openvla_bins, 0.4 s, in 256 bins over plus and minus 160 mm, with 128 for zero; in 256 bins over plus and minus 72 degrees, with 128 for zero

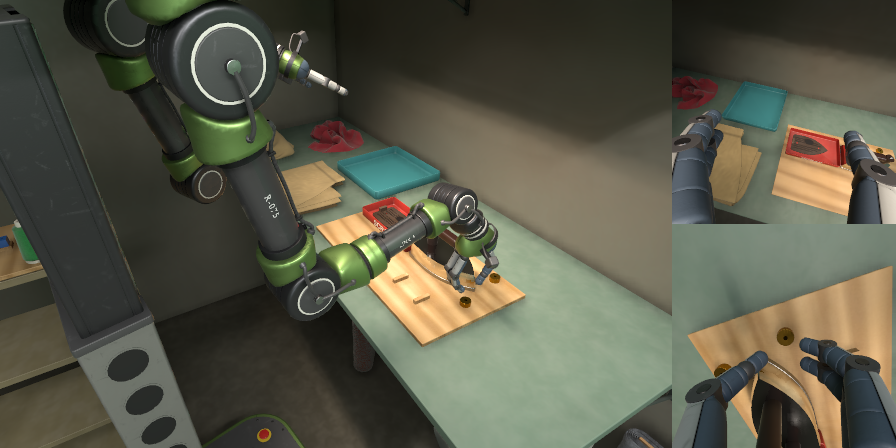R 307 132 988, 4 83 56, -97 17 -19, 34, tips 0 -26 146, 12 25 147, -12 25 147. L -30 -363 1125, 67 19 71, 61 41 -68, 126, tips 0 75 145, 12 -74 147, -12 -74 147. Base. Camera 1646, -4 -84 -55

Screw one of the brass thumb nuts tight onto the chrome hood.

128 132 130 127 128 128 69 128 128 128 128 128 128 128 128 128 128 128 128 128 128 128 255 128 128 128 128 128 128 128 128 128 128 128 128
